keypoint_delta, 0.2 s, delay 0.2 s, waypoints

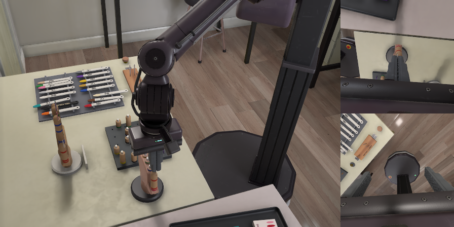R -33 483 1324, 0 100 0, 37 0 93, 110. L -14 675 586, 1 100 0, -94 1 -33, 0. Base. Camera 1626, 2 66 75, 100 -3 0

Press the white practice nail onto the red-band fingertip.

R500501500500499501500500501 L500508500504500502496500498 B500500500
